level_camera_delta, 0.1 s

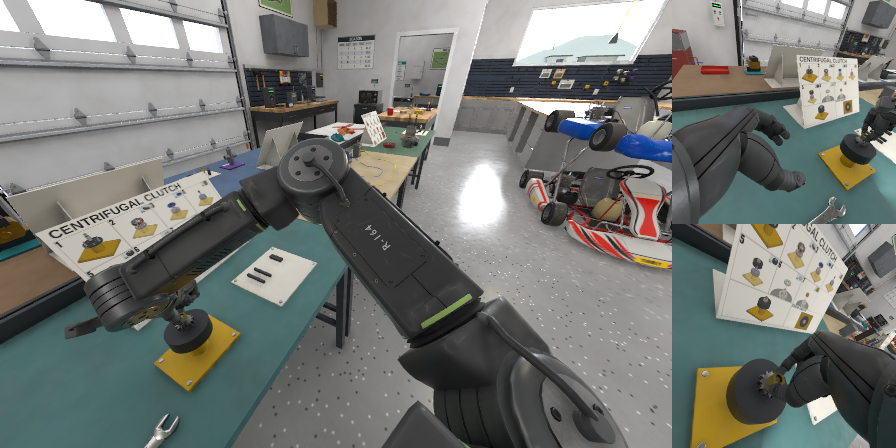R -322 413 289, -1 100 3, -37 -3 93, 5, tips 12 26 104, 14 50 105, 5 37 57, -8 33 51, -17 32 46. L -423 342 44, 41 67 62, 83 0 -55, 46, tips 13 -10 105, 20 -68 105, 5 -69 106, -8 -33 55, -18 -33 50. Base. Camera 544, 0 54 84, 100 0 0

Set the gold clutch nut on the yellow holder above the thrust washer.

R501499501500490500495t501505499i501496499m500500500r500500500l499500500 L500500500500500500499t500500500i500500500m500500500r500500499l500500500 B500500500
